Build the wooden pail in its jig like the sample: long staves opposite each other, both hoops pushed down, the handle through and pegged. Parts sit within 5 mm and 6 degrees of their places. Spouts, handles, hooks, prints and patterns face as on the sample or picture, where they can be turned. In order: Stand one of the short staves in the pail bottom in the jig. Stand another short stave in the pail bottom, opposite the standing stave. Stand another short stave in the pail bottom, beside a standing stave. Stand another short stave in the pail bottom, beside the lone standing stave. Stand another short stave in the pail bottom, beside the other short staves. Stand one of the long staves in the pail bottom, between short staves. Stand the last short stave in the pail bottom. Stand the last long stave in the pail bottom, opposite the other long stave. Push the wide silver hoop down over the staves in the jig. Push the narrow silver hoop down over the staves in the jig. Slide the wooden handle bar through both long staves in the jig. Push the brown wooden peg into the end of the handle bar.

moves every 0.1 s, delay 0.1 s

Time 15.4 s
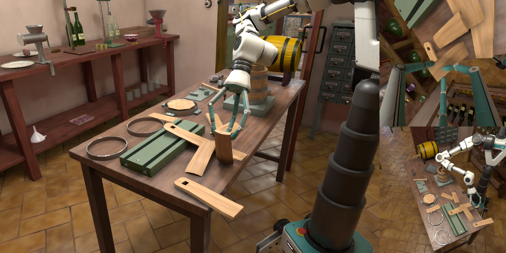C527 R527599431472577443595532496033t500468699i505503694m474517699e566532560

R511495517485499507500
R510494514488499506500
R507493511491499504500
R506493508493500503500
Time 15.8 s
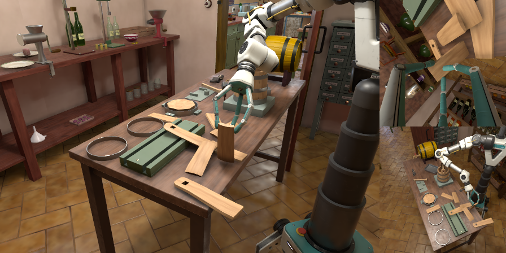C527 R530597435468567433592537492033t500468699i505503694m474517699e574530568

R504493505495500502500
R503495503497500502500
hold
hold
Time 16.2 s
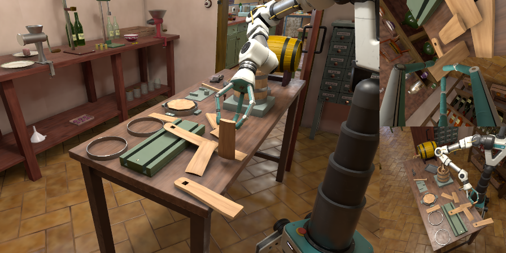C527 R531595436466563430592539491033t500468699i505503694m474517699e579529571

hold
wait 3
R501499498
R500500497
hold
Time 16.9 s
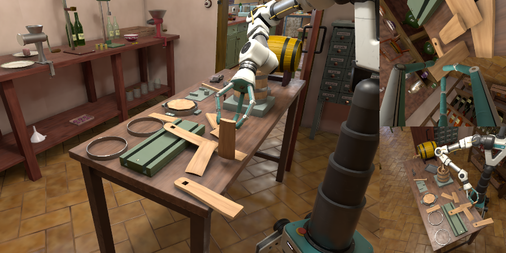C527 R531595436466562430591539491033t500468699i505503694m474517699e579529571

hold
hold
hold
Re499495502
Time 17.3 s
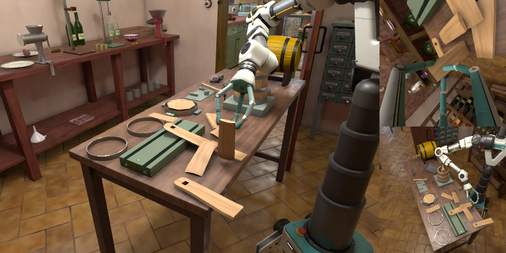C527 R530595436466562430591539491033t500468699i505503694m474517699e579529571

Re494489501
Re490484501
Re487480500
Re487479500
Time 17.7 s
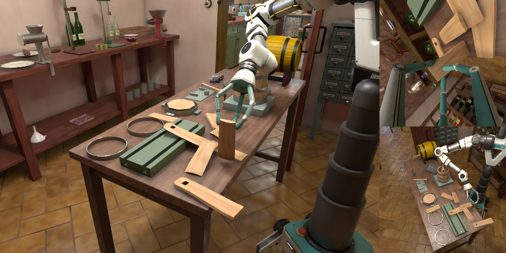C527 R530595436466562430591539491033t500468699i505503694m474517699e577528571

Re486478499
Re486478498
Re487479498
Re487479497
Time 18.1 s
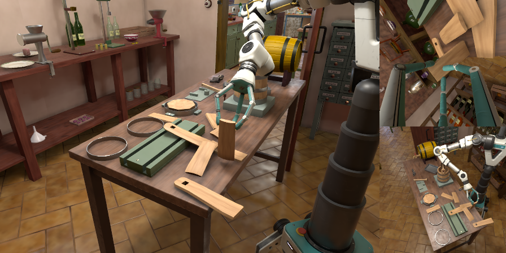C527 R530595436466562430591540490033t500468699i505503694m474517699e571520570

R501499499t501514497m511480495e487480497
Re487479497
Re487479496
Re487479495
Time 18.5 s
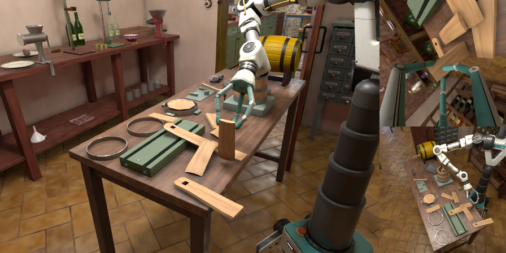C527 R530595436466562430591539490034t500468699i505503694m473517699e568516568

Re487479494
Re487479494
Re487479493
hold
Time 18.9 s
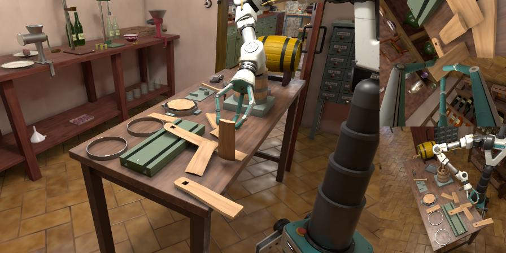C527 R530595436466562430591539490034t500468699i505503694m473517699e563510566

hold
hold
hold
hold
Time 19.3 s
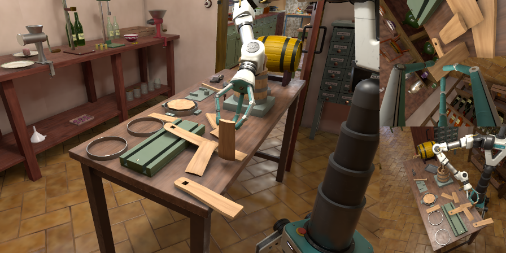C527 R530595436466562430591539491034t500468699i505503694m473517699e560506564

R501496500
R500486502
R497475507500501500500e518491517
R491468520500503500500e534491529
R486467533500505500500e548492538
